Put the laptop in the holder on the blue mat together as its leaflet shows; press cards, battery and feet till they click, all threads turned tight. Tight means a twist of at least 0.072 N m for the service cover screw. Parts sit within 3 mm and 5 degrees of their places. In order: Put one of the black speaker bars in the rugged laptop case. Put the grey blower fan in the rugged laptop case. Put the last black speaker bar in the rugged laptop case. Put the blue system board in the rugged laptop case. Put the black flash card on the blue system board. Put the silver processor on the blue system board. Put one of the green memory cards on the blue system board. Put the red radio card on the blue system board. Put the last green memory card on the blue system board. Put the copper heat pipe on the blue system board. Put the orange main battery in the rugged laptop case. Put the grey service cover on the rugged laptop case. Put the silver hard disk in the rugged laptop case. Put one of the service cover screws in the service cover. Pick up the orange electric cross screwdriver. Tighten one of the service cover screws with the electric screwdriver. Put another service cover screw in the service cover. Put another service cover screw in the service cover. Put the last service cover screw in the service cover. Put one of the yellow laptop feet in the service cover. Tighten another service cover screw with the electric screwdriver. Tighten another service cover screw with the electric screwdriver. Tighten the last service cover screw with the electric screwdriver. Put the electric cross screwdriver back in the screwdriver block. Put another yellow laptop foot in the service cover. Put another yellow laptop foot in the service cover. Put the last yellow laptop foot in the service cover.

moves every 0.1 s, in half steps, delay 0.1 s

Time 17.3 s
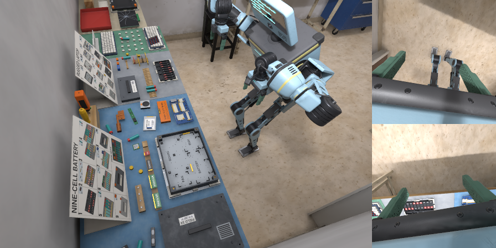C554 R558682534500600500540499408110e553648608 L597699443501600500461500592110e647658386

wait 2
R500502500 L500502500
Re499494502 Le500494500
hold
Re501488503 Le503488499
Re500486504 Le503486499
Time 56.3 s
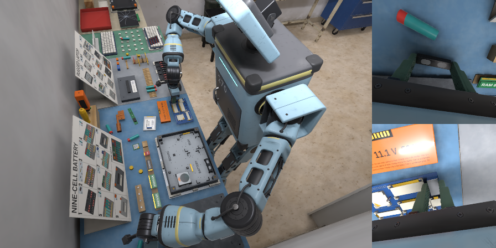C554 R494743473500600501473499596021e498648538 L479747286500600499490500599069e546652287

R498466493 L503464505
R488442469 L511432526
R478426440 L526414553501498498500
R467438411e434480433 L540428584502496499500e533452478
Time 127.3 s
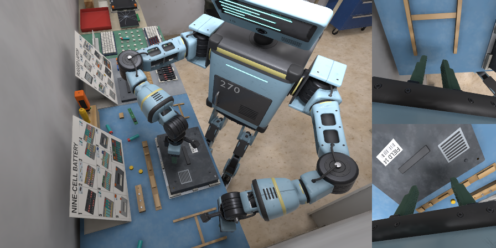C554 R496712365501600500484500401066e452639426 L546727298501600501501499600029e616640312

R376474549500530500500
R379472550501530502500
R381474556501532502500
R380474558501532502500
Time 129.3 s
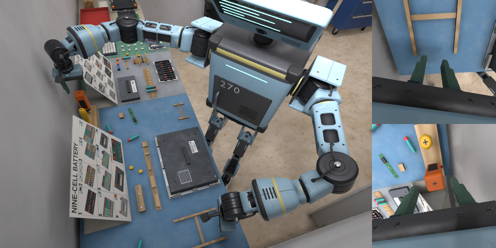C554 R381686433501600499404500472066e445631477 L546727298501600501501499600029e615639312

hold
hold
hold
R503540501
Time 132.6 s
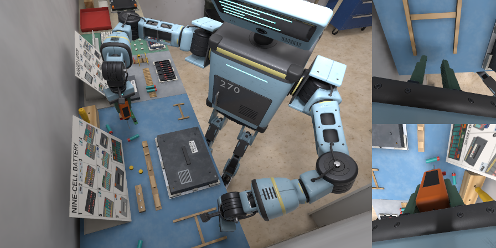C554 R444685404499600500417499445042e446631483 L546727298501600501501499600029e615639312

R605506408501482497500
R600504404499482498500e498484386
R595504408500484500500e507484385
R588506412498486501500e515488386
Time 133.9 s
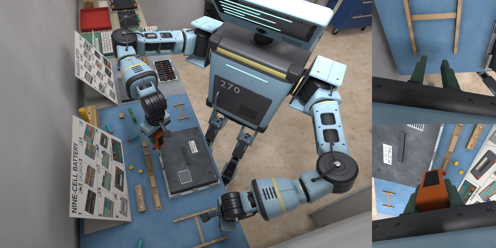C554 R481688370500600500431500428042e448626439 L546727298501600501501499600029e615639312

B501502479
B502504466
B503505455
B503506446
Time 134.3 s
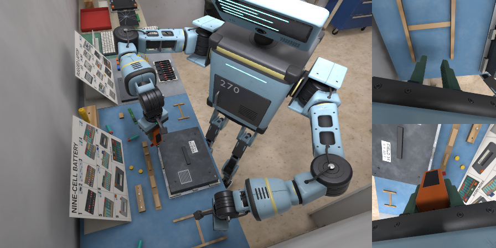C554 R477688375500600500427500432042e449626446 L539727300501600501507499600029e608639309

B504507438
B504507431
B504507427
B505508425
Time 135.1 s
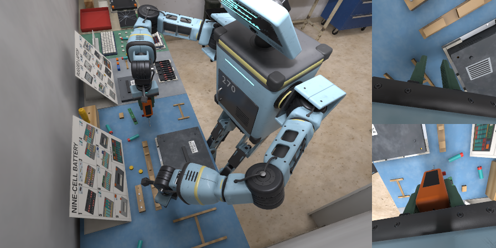C554 R465688415500600500405500468042e468626492 L491727322501600501547499588029e558639302

B503505446
B503505456
B502504467
B501502479
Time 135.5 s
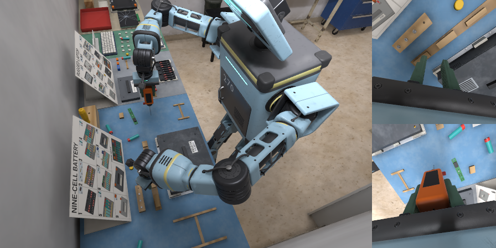C554 R465688433500600500401500484042e481626507 L475727336501600500561499579029e538639305

B500501491
hold
hold
hold
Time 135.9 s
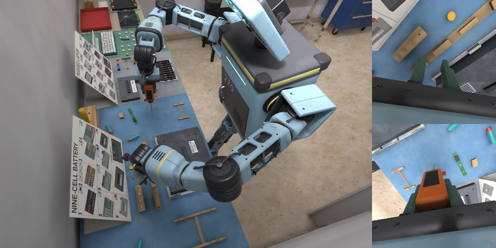C554 R466688437500600500401500488042e484626511 L471727340501600500564499577029e533639306

hold
hold
L484510441500506500492
L468522384499510502500
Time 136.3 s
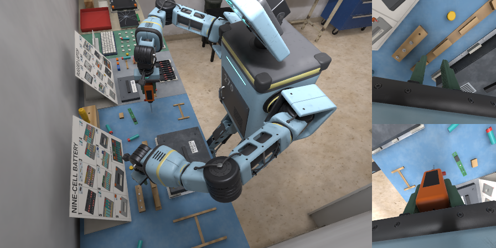C554 R466688436500600500401500488042e484626511 L471727338501600500565499576028e533639306

L469538382499510502500
L477544410499508502500
L488536450
L495522482e495512509
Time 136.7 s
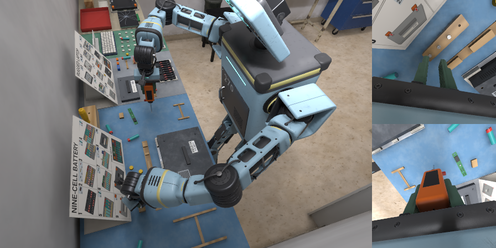C554 R466688436500600500401500488042e484626511 L465735315501600500569499572021e535647305

L497512497e496502507
hold
hold
hold
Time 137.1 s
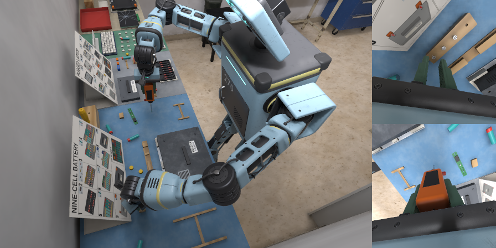C554 R466688436500600500401500488042e484626511 L465737315500600500569500572021e534648306

L500524500
L502544501500502500500
L502536501
L499508498500500500478
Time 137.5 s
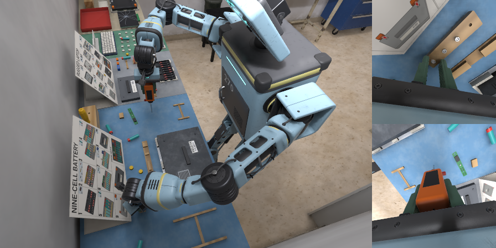C554 R466688436500600500401500488042e484626511 L465743315501600500570499571021e534652308

hold
hold
hold
L500498500
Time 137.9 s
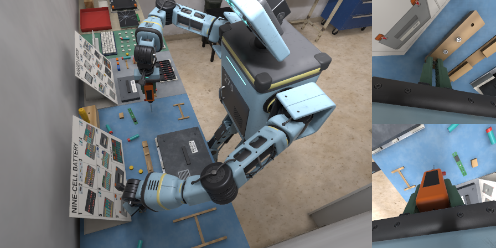C554 R466688436500600500401500488042e484626511 L465743314501600500570499571008e533653309

L500486500
L502468507
L506442535
L513428569e505440485
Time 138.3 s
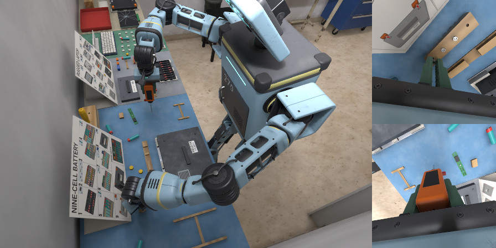C554 R466688436500600500401500488042e484626511 L465738316500600500570500571008e534650307

L519442598e494446498
L522470615e485468514
L523490624e477484527
L521492623e473488536
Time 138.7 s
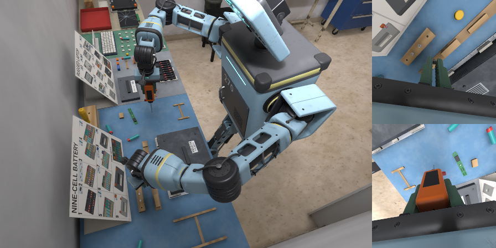C554 R466688436500600500401500488042e484626511 L469728338500600500570500571008e533640307

L523498624e470494545
L523500626e467498553
L523500626e465500560
L521502623e465502567
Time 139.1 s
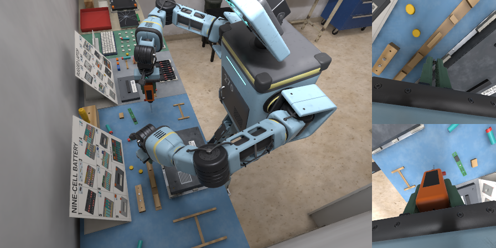C554 R466688436500600500401500488042e484626511 L474727366500600500570500572008e526638316

L521502623e467506574
L522504620e471510577
L518508599e478510566
L513510573
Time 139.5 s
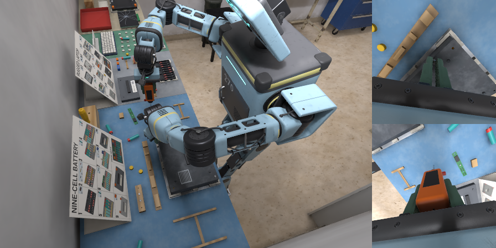C554 R466688436500600500401500488042e484626510 L479728393500600500570500571008e519639332

L506508542
L502506520
hold
L501502502
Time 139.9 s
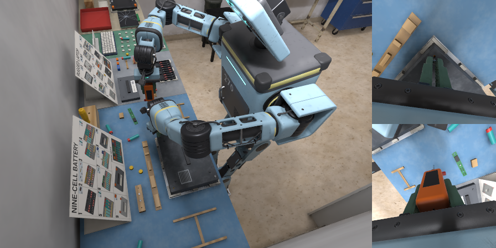C554 R466688436500600500401500488042e484626511 L480730401500600500570500572008e517642340

L500502500
hold
hold
hold
L502510501498500499500
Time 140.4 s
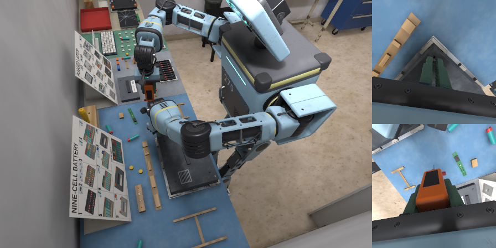C554 R466688436500600500401500488042e484626511 L480730401500600500570500571008e517642340

L502518501
L502518501
L498512499500500500500
L498512499
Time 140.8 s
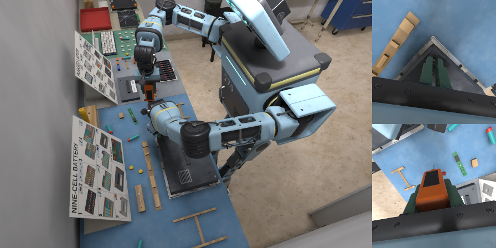C554 R466688436500600500401500488042e484626511 L480733401500600500570500571008e517644341

L500510500
L502506501
hold
L500500500501500498500
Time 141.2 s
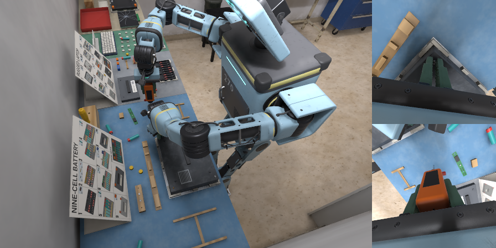C554 R466688436500600500401500488042e484626511 L480735401500600499570500571008e517645342

hold
hold
L500500500500500500510
L500500500500500500508
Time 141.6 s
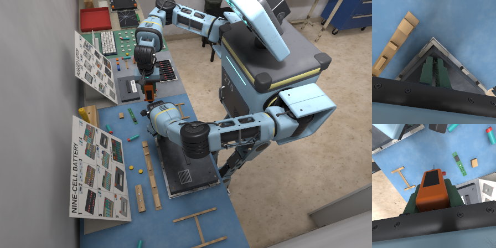C554 R466688436500600500401500488042e484626511 L480735401501600500570500571008e517645342

hold
hold
L500498500
L500484500
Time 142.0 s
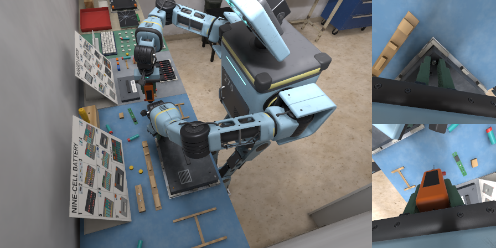C554 R466688436500600500401500488042e484626511 L480735401501600500570500571016e517645342

L498472491
L490472445e509472457
L481478398500500500506
L474486373
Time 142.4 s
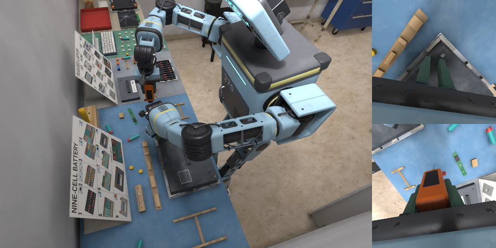C554 R466688437500600500401500488042e484626511 L478730393501600499570500572016e517642338

L473496369502500501500
L470500370e532496428
L470500370e531496440
L472500372e530502449
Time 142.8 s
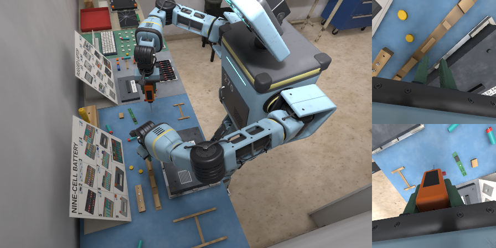C554 R466688436500600500401500488042e484626511 L472729364501600500570499571022e524640320

L472502370e530508455
L472510370e526514464
L473516375499498502500e520520475
L478526399e512526489
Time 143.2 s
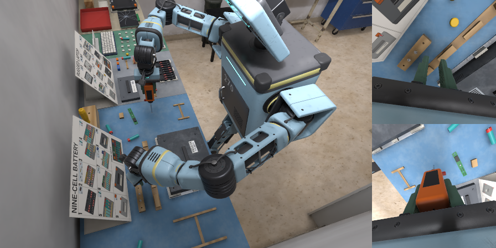C554 R466688436500600500401500488042e484626511 L466731335501600500570499572022e530642310

L484530428e504528501
L493530462e498524506
L496518486
L499508498
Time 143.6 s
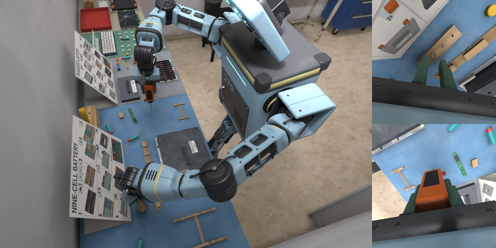C554 R466688436500600500401500488042e484626511 L463736322501600500569499572022e532648309

hold
hold
hold
L500512500
L498524499
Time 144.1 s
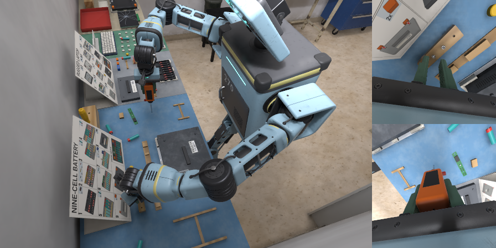C554 R466688436500600500401500488042e484626511 L463737322500600500569500572022e532648309

L500530500
L499528502
L500516500
L500506500500502500478
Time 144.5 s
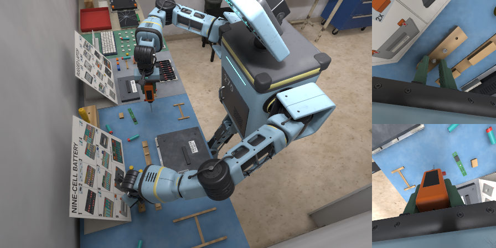C554 R466688436500600500401500488042e484626511 L463743322500600500569500572022e531652311

hold
L500500500500500500500
hold
L500498500
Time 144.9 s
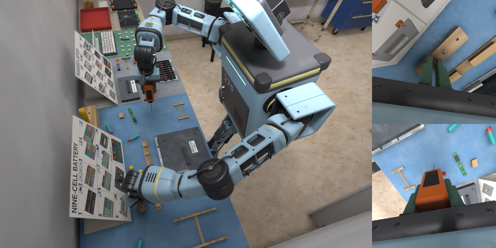C554 R466688436500600500401500488042e484626511 L463743322500600500570500572008e531653312

L500484500
L506466502
L529446509
L555434519e538434445
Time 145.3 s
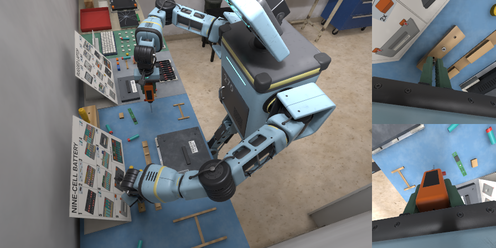C554 R466688436500600500401500488042e484626511 L464738322500600500570500572008e532650310

L576440525e547434441
L596466533e553454443
L612490538e555472448
L608500537e550482459
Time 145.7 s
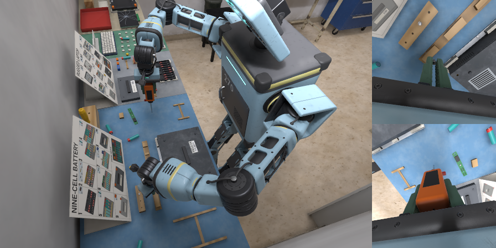C554 R466688436500600500401500488042e484626511 L482728328500600500570501572008e542638297

L593508530e540492470
L563514521
L528512511
L508506502
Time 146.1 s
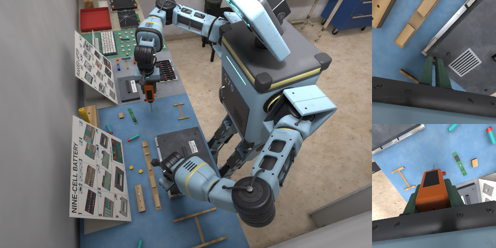C554 R466688436500600500401500488042e484626511 L498729334500600500570500572008e550636290

hold
L502500501
hold
hold
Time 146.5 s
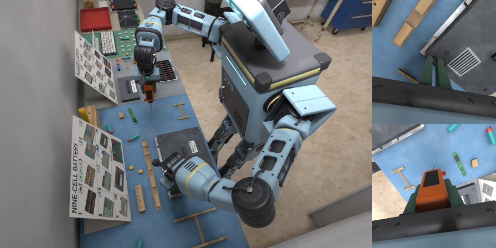C554 R466688436500600500401500488042e484626511 L499730334500600500570500572008e551636290

hold
L499512498
L499520498
L499520498
L499512498
